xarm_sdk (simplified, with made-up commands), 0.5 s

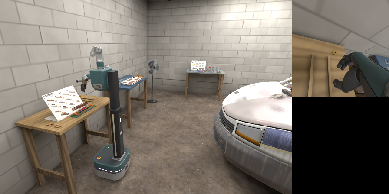R 536 -257 122, -2 0 -100, 83 -55 -2, 35, tips 15 22 124, 24 71 126, 7 72 126, -10 41 66, -21 40 59. Base. Camera -937 1467 768, 29 -90 -33, -95 -31 0
arm.set_servo_cartesian([535.5, -256.6, 122.2, -179.1, 0.6, 56.6])
arm.set_gripper_position(308)
arm.move_thumb(14.7, 22.0, 124.2)
arm.move_index(23.8, 71.3, 125.6)
arm.move_middle(6.6, 72.3, 125.7)
arm.move_ring(-9.8, 40.6, 66.4)
arm.move_little(-21.1, 39.6, 59.2)
base.move(0.0, 0.0, 0.0)

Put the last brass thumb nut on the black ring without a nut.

arm.set_servo_cartesian([632.0, -302.3, 90.6, -179.6, -0.5, 78.4])
arm.set_gripper_position(302)
arm.move_thumb(15.3, 21.4, 124.3)
arm.move_index(23.8, 71.8, 125.6)
arm.move_ring(-9.8, 40.6, 66.5)
arm.move_little(-21.6, 39.6, 58.5)
base.move(0.0, 0.1, 0.0)
